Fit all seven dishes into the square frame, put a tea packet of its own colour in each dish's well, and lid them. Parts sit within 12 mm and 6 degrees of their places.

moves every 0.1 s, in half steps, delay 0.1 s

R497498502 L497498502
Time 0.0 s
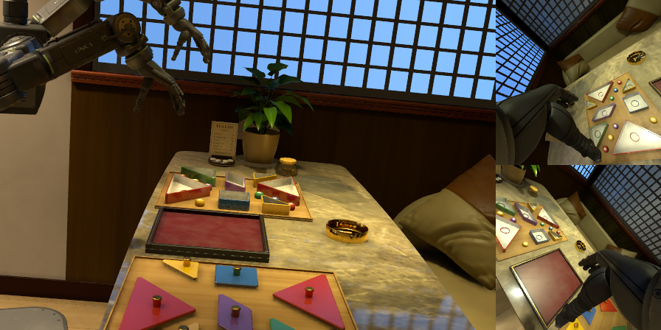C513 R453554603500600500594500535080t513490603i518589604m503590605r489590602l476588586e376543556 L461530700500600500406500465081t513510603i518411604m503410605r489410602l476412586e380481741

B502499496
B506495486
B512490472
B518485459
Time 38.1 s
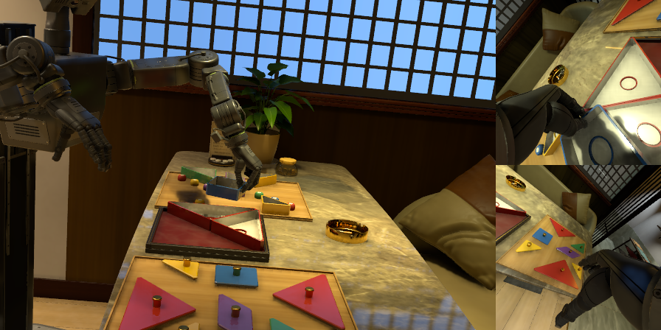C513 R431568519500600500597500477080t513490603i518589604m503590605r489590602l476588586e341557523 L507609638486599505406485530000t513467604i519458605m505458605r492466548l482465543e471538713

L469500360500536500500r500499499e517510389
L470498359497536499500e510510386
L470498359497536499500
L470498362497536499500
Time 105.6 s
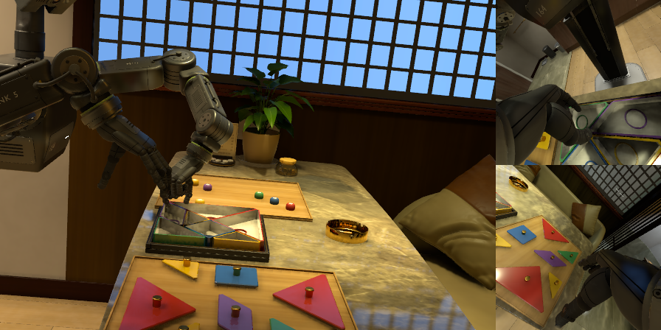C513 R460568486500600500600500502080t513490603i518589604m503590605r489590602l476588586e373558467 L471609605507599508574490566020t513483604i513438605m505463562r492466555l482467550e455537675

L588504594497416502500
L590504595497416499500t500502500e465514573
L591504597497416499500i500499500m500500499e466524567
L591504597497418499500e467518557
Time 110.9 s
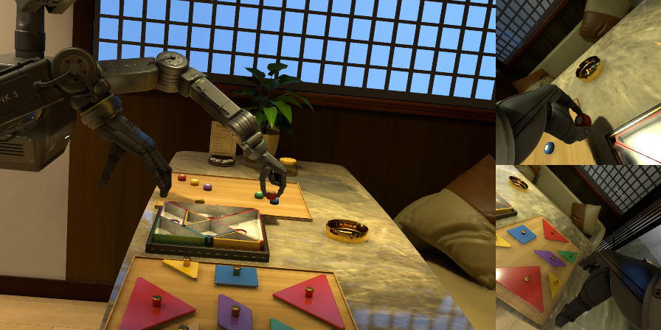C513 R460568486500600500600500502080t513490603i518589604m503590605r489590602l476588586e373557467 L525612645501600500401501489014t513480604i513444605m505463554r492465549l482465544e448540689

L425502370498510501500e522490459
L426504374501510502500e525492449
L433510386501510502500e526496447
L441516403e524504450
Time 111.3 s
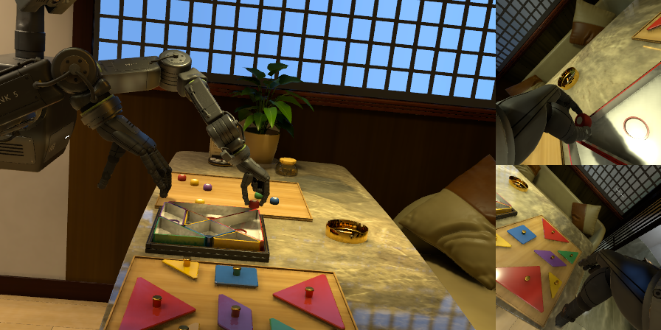C513 R460568486500600500600500502080t513490603i518589604m503590605r489590602l476588586e373558467 L513613624500600501400500494014t513480604i513444605m505463553r492464548l482465543e452538681

L457528430498506501500e520514460
L473536456
L486536481
L493528492t501493499i501507499
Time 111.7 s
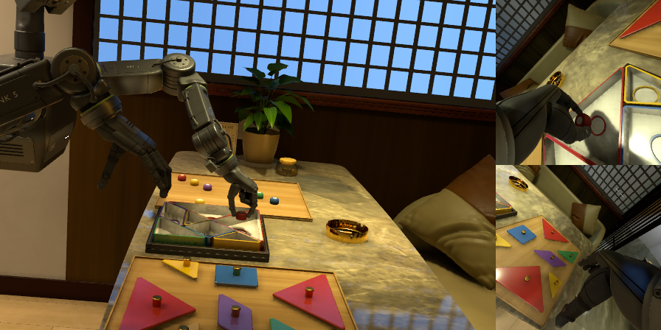C513 R461568486500600500600500502080t513490603i518589604m503590605r489590602l476588586e373558467 L508619614500600500400500497014t513480604i513444605m505463553r492464548l482465543e455541675

Lt501494499i500505499m500500501r499500501l501501501
Lm500500502r500501502
Lm500500503r500501502l500501502
hold
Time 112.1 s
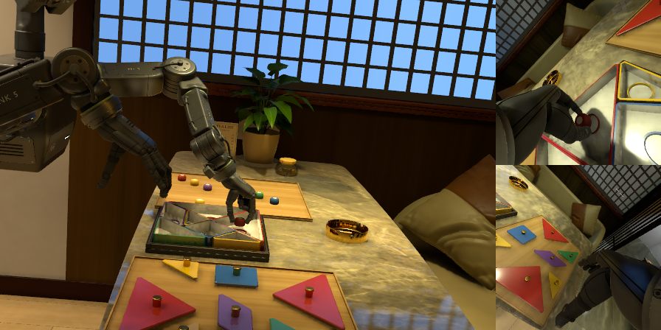C513 R460568486500600500600500502080t513490603i518589604m503590605r489590602l476588586e373558467 L507621613500600500400500497014t513480605i512444606m506463555r492465549l482466545e455543675

hold
L501508502
L503516501
L503522501
L502522499
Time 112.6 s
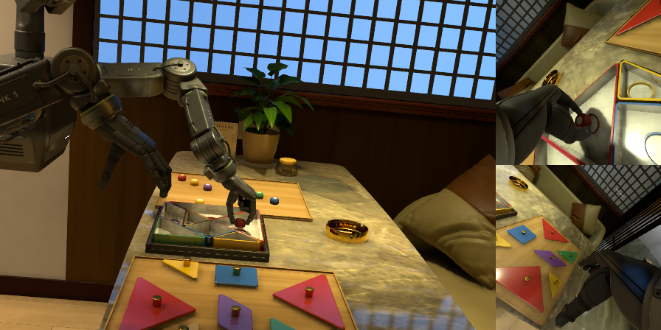C513 R460568486500600500600500502080t513490603i518589604m503590605r489590602l476588586e373558467 L508622613500600500400500497014t513480605i512444606m506463556r492465550l482466545e456544674

L500520500
L498514501
hold
hold
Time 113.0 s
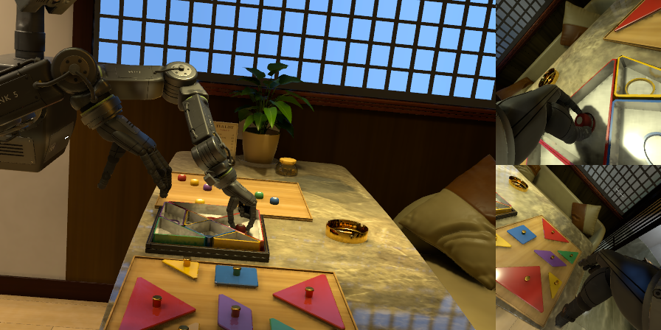C513 R461568486500600500600500502080t513490603i518589604m503590605r489590602l476588586e373558467 L508626613500600500400500497014t513480605i512444606m506463556r492465550l482466545e456546674

hold
Lt500497499i501503499
Lt500501500i500501500
Li500499500
Lt500502500i500498500
Lt500502500i500498500
Lt500503500i500497500
Lt500506500i500492500m500500502r500500502l500500501
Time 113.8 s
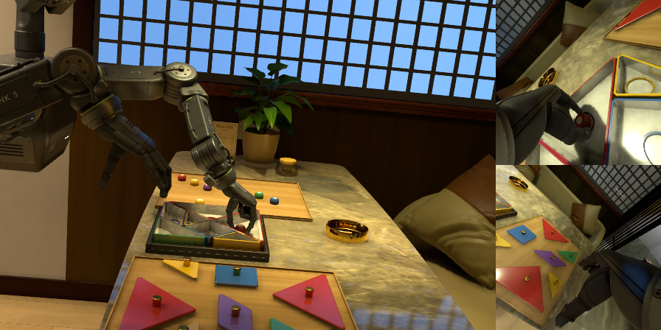C513 R461568486500600500600500502080t513490603i518589604m503590605r489590602l476588586e373558467 L508626613500600500400500497018t513483605i513441606m506463556r492465550l482466545e456546674

Lt500504500i500493500m500501504r500501503
Li500496500m500501504r500502503l500500501
Lm500500503r500501503l500500501
Lm500500502l500500501
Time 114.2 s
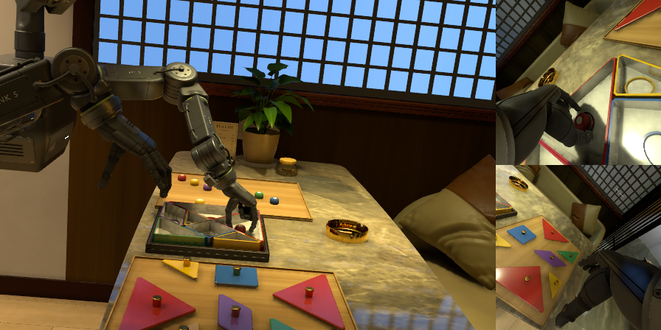C513 R461568486500600500600500502080t513490603i518589604m503590605r489590602l476588586e373558467 L508626613500600500400500497025t513487605i513434606m505464561r492467553l481466547e456546674

L498496501r500499502l501501503
L498488501
L498478501m500500501
L499462505e496474505
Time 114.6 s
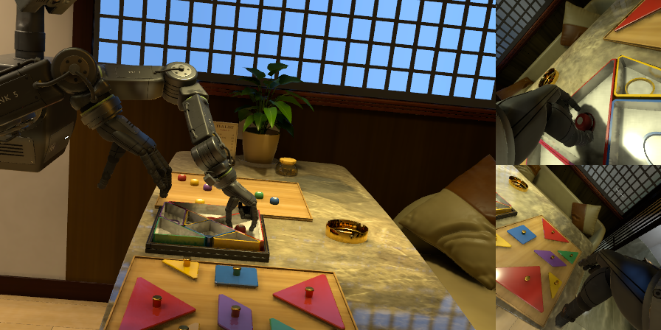C513 R461568486500600500600500502080t513490603i518589604m503590605r489590602l476588586e373558467 L508624613500600500400500497026t513487605i513434606m505464562r492466555l482467550e456545674

L500444512e491462512
L504438537500502500500e482460532
L508446575500506500500e467466562
L516462614500510500500e452476587
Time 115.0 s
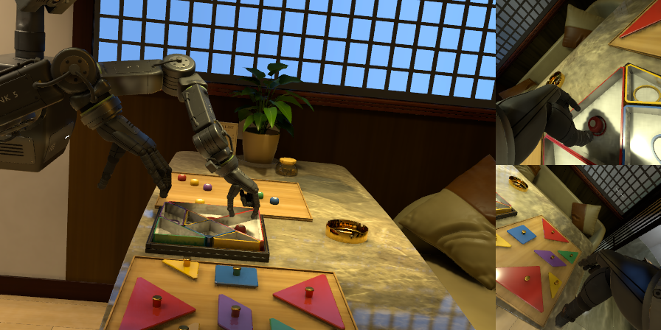C513 R460568486500600500600500502080t513490603i518589604m503590605r489590602l476588586e373558467 L509615618500600500400500498026t513487605i513434606m505464563r492466555l482467550e453539679

L520480640500512500500e443490598
L524490654500512500500e436508599
L522498660500512500500e432518595
L523498661500512500500
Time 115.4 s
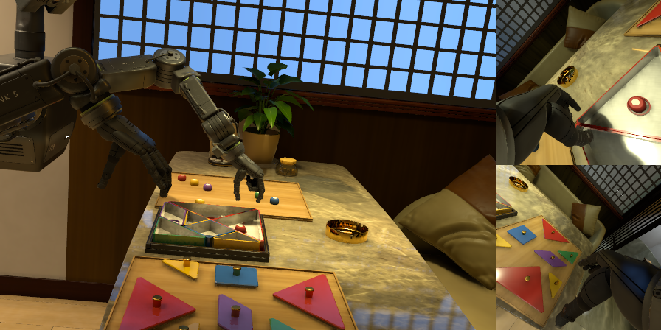C513 R460568486500600500600500502080t513490603i518589604m503590605r489590602l476588586e373558467 L513613643500600500400500505026t513487605i513434606m505464563r492466555l482467550e443539696

L522500660500514500500
L522498660500514500500e440530562
L523498661502514499500e447532551
L523500661502512499500e457526538
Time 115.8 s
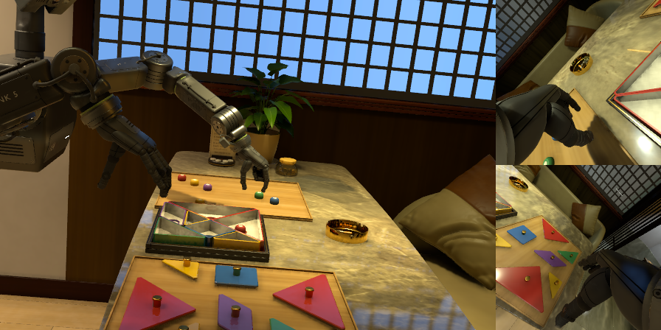C513 R460568486500600500600500502080t513490603i518589604m503590605r489590602l476588586e373557467 L517613669499600499401499513026t513487605i513434606m505464563r492466555l482467550e432543707

L523502661501512497500
L523508650501512497500
L520518633502512499500
L515532601502510499500
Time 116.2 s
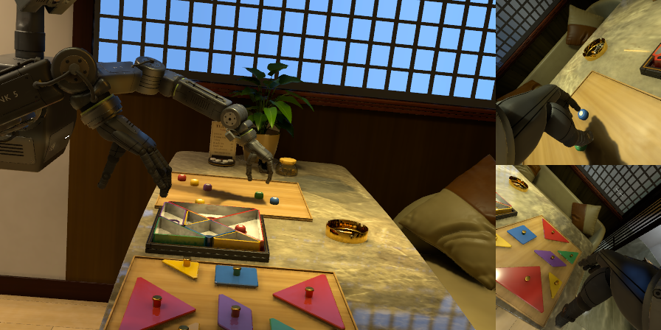C513 R460568486500600500600500502080t513490603i518589604m503590605r489590602l476588586e373558467 L521614695500600499402500520026t513487605i513434606m505464563r492466555l482467550e428548711

L507546561
L502548529
L499538510
L499524503
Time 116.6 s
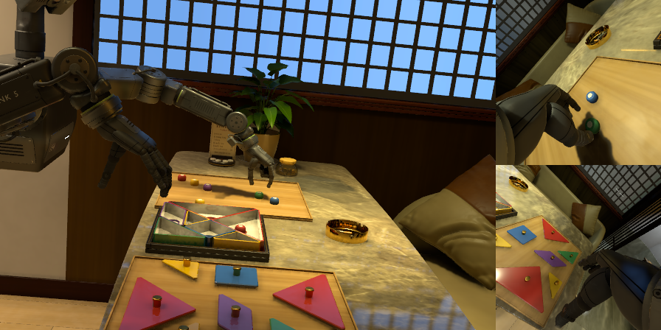C513 R461568486500600500600500502080t513490603i518589604m503590605r489590602l476588586e373558467 L522622703500600500403500523026t513487605i513434606m505464563r492466555l482467550e429554710

L499512498
hold
hold
hold
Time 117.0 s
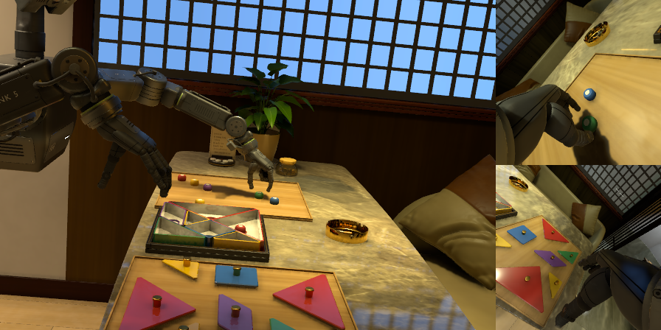C513 R460568486500600500600500502080t513490603i518589604m503590605r489590602l476588586e373558467 L522623703500600500403500523026t513487605i513434606m505464563r492466555l482467550e430555710

hold
hold
hold
L499498498
hold
hold
L497498499
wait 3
L497508499t500495500i500506500
L496516500
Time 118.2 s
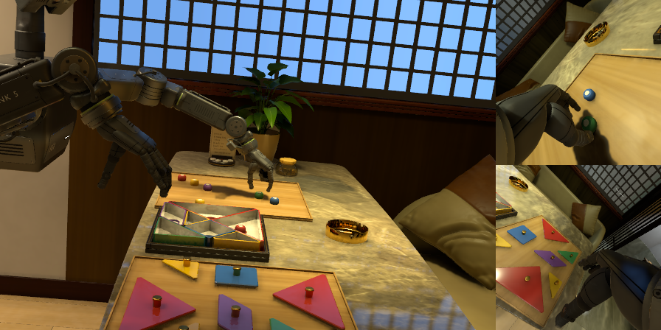C513 R460568486500600500600500502080t513490603i518589604m503590605r489590602l476588586e373558467 L522623703500600500403500523025t513487605i513435606m505464563r492466555l482467550e430555710

L497524502t500495500i500506500
L497524502t500496500i500506500
L498520501t500496500i500507500
Lt500496500i500507500
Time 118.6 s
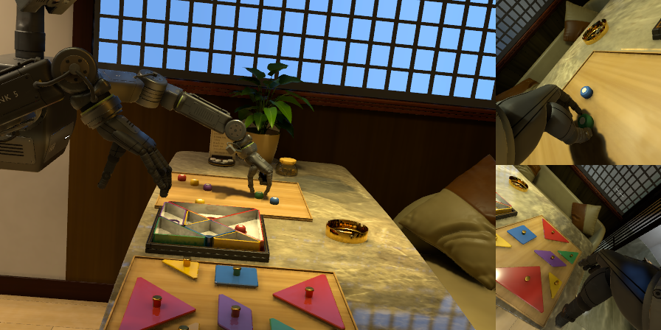C513 R461568486500600500600500502080t513490603i518589604m503590605r489590602l476588586e373558467 L522627703500600500403500522015t513481605i513443606m506464563r492466555l482467550e430557709

L498506501t500498500i500504499
Lt500493499i501507498m500500499r500500499
Lt501490498i502510497m500500497r500500497l500500498
L498500501
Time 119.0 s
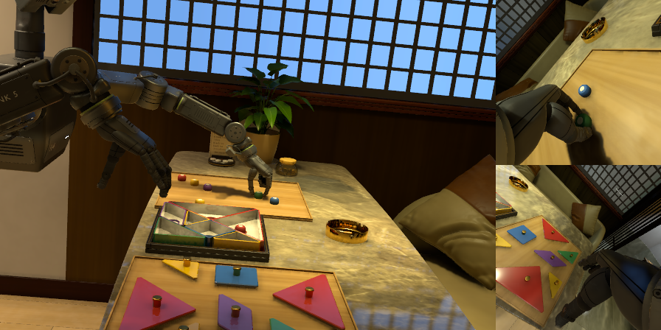C513 R460568486500600500600500502080t513490603i518589604m503590605r489590602l476588586e373558467 L522628703500600500403500523014t513481605i513445606m506463562r492466555l482467550e430558709

L497494499t500489497i501511497m500500497l501500498
L497486499m500500497r500500498l501500498
L498468501t500490498r500500498e498480504
L497450499m500500497r500500498l500500498e492472507
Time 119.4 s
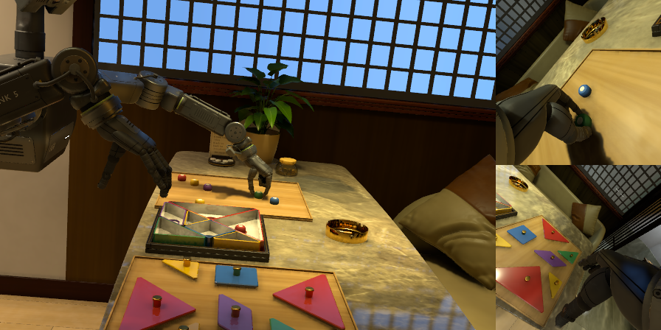C513 R461568486500600500600500502080t513490603i518589604m503590605r489590602l476588586e373558467 L522627703500600500403500523013t513480604i512445606m506463558r492466552l483467547e430556709

L493430488e487460513
L482422471500504500500m500500497r500500498l500500498e479456515
L468432435500508500500
L451452404500514500500
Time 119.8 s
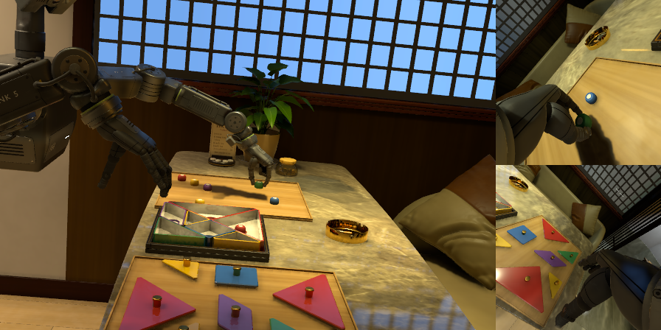C513 R460568486500600500600500502080t513490603i518589604m503590605r489590602l476588586e373558467 L520616700500600500403500524014t513481605i512445606m506463555r492466550l482467545e426549712

L439474380498516501500m500499498r500499498l500499499
L434488369498518501500
L432496366498518501500e489482505
L431498364498518501500
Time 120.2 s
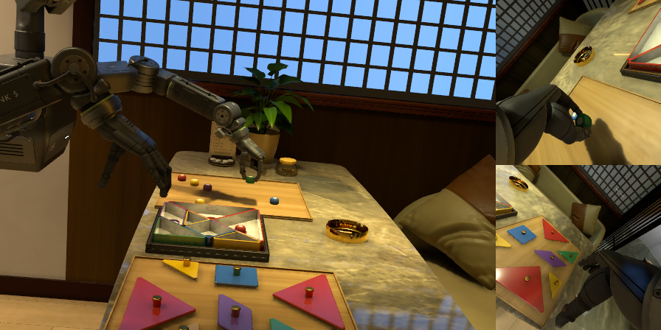C513 R460568486500600500600500502080t513490603i518589604m503590605r489590602l476588586e373558467 L511612681500600500405500532014t513481605i512445606m506462553r492465548l482466543e422546714

L431500364498518501500r499499499l500499499
L431500364498518501500
L432500366498520501500
L432500366498520501500e538496474
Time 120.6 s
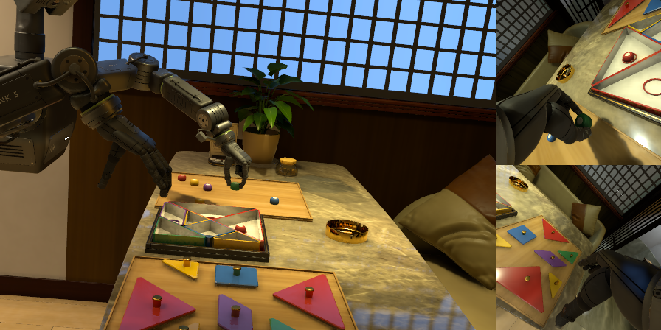C513 R460568486500600500600500502080t513490603i518589604m503590605r489590602l476588586e373558467 L500612658500600500409500541014t513481605i512445606m506462552r491465547l482465543e424544713

L432500366498520501500e546494467
L432498366500518500500e553496461
L431500367500518500500e558500453
L432500368498518501500e563502443
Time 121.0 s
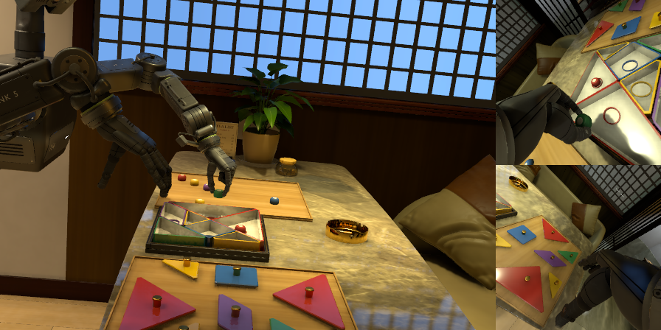C513 R460568486500600500600500502080t513490603i518589604m503590605r489590602l476588586e373557467 L489612635500600501414500551014t513481605i512445606m506462552r491465547l482465542e433544707

L432500368498518501500e567504436
L432498368497518499500e570506422
L432500368497518499500
L435504371497518499500
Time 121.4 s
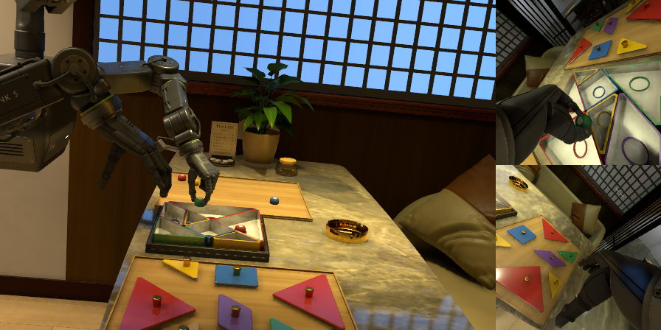C513 R461568486500600500600500502080t513490603i518589604m503590605r489590602l476588586e373557467 L478612612500600501420500560014t513481605i512445606m506462552r491465547l482465542e445544695

L441512384498516501500
L449522400500514500500e550526413
L463532431500510500500e535528430
L477538458e522530456
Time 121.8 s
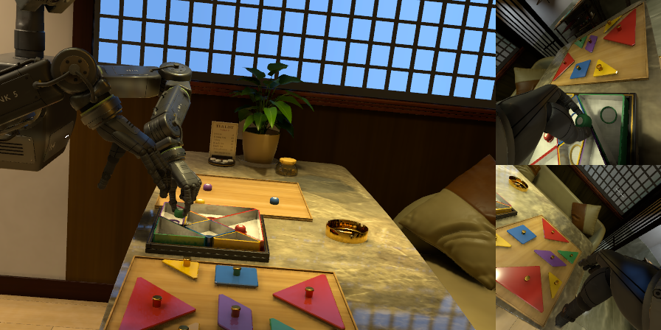C513 R461568486500600500600500502080t513490603i518589604m503590605r489590602l476588586e373557467 L469614593500600501426500567014t513481605i512445606m506462552r491465547l482465542e454548680

L486536481e510530478
L494528494e505520492
L497518499
hold
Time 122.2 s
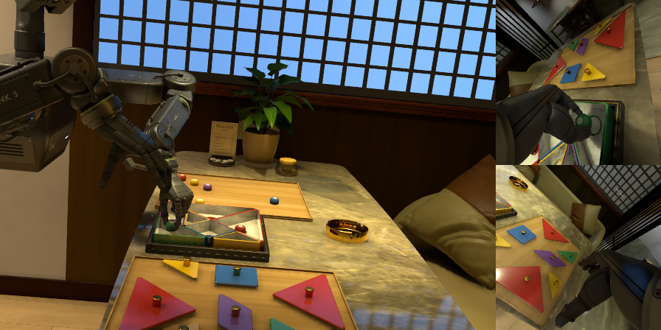C513 R460568486500600500600500502080t513490603i518589604m503590605r489590602l476588586e373558467 L467620589500600500427500568014t513481605i512445606m506462552r491465547l482465542e455552677

hold
hold
L498498504
hold
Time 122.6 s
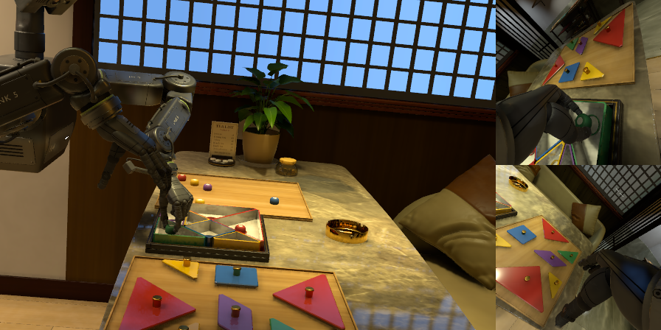C513 R460568486500600500600500502080t513490603i518589604m503590605r489590602l476588586e373558467 L467621589500600500427500568014t513481605i512445606m506462552r491465547l482465542e455553677

Re494486501 L498502501
L499510498
L498516497
L497524499
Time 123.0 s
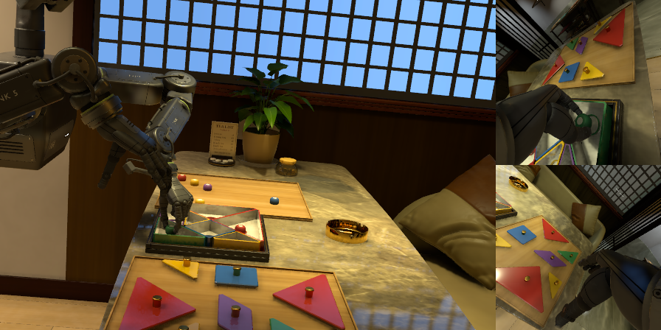C513 R460568486500600500600500502080t513490603i518589604m503590605r489590602l476588586e372556467 L467622589500600500427500568014t513481605i512445606m506462552r491465547l482465542e455553676

L498522501
L498518501
L498510501
hold
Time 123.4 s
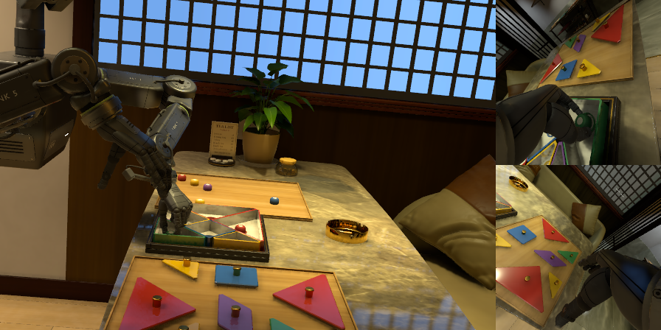C513 R461568486500600500600500502080t513490603i518589604m503590605r489590602l476588586e372556467 L467625588500600500427500568014t513481605i512445606m506462552r491465547l482465542e455556676

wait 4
L498500504
hold
hold
hold
